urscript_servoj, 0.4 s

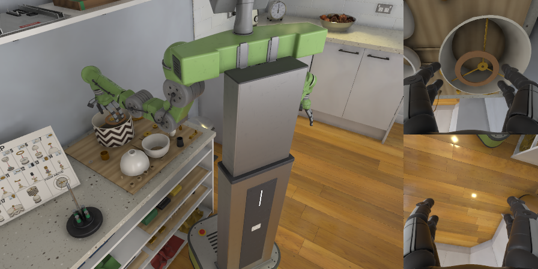R joints 66 -17 52 74 55 -141 -57, 233 -542 806, 0 0 -100, 71 71 0, 126, tips 18 -74 147, 18 74 147, -18 74 147, -18 -74 147. L joints 30 27 53 28 141 136 -51, 582 433 935, 11 -17 -98, 89 46 1, 109, tips 18 63 147, 18 -62 147, -18 -63 147, -18 62 147. Torso joints 684. Base. Camera -746 500 1734, 73 -32 -61, -42 -91 -3
servoj([1.1593, -0.2922, 0.9031, 1.2929, 0.9527, -2.4560, -0.9935]) # right
rq_move(0) # right
set_thumb([0.018, -0.074, 0.147]) # right
set_index([0.018, 0.074, 0.147]) # right
set_middle([-0.018, 0.074, 0.147]) # right
set_ring([-0.018, -0.074, 0.147]) # right
servoj([0.5301, 0.4683, 0.9171, 0.4952, 2.4573, 2.3795, -0.8821]) # left
rq_move(34) # left
set_thumb([0.018, 0.063, 0.147]) # left
set_index([0.018, -0.062, 0.147]) # left
set_middle([-0.018, -0.063, 0.147]) # left
set_ring([-0.018, 0.062, 0.147]) # left
set_torso([0.684])
set_base([0.000, 0.000, 0.0000])

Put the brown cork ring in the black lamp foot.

servoj([0.5574, 0.3180, 0.8735, 0.8022, 2.5982, 2.2952, -0.2960]) # left
rq_move(0) # left
set_thumb([0.018, 0.072, 0.147]) # left
set_index([0.018, -0.073, 0.146]) # left
set_middle([-0.018, -0.073, 0.146]) # left
set_ring([-0.018, 0.072, 0.146]) # left
set_base([0.000, 0.000, 0.0001])
